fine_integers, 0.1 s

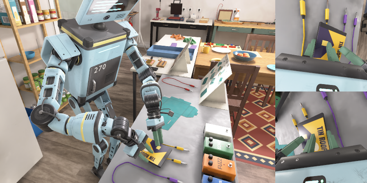R 595 -249 54, 43 38 -82, 4 -92 -40, 36. L 592 -145 50, 46 -33 -82, 6 -92 40, 35. Base. Camera 891 -733 716, -51 70 -50, 80 60 0
59541,-24930,5419,-26609,688,-6169,3558,59236,-14529,5011,26728,2153,6417,3485,0,0,0

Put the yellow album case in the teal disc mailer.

59502,-24460,5531,-26490,661,-6149,3444,59131,-14864,5243,26573,2121,6388,3368,-1452,2949,0
